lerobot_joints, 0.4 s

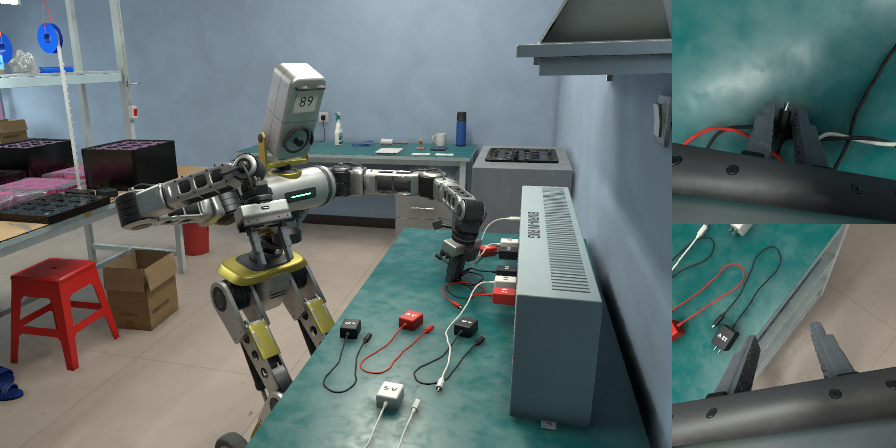R joints 127 75 -101 116 84 -88 52, 450 -351 205, 53 -11 -84, -20 -98 0, 54. L joints 90 34 -93 70 99 -100 -149, 499 222 14, -26 2 -97, 9 100 0, 20. Torso joints 277. Base. Camera 1405 -1051 605, -71 65 -27, 68 73 -3
{"right_j1.pos": 126.9, "right_j2.pos": 74.7, "right_j3.pos": -101.0, "right_j4.pos": 116.3, "right_j5.pos": 83.7, "right_j6.pos": -87.7, "right_j7.pos": 51.8, "right_grip.pos": 49, "left_j1.pos": 89.9, "left_j2.pos": 33.7, "left_j3.pos": -92.9, "left_j4.pos": 69.7, "left_j5.pos": 98.8, "left_j6.pos": -100.1, "left_j7.pos": -148.7, "left_grip.pos": 18, "t1.pos": 277.5, "forward.pos": 0.0, "left.pos": 0.0, "turn_left.pos": 0.0}

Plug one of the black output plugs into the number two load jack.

{"right_j1.pos": 127.0, "right_j2.pos": 74.7, "right_j3.pos": -101.0, "right_j4.pos": 116.3, "right_j5.pos": 83.7, "right_j6.pos": -87.7, "right_j7.pos": 51.8, "right_grip.pos": 49, "left_j1.pos": 89.8, "left_j2.pos": 31.7, "left_j3.pos": -92.8, "left_j4.pos": 66.3, "left_j5.pos": 98.1, "left_j6.pos": -100.3, "left_j7.pos": -150.1, "left_grip.pos": 0, "t1.pos": 277.5, "forward.pos": -0.1, "left.pos": 0.0, "turn_left.pos": 0.0}
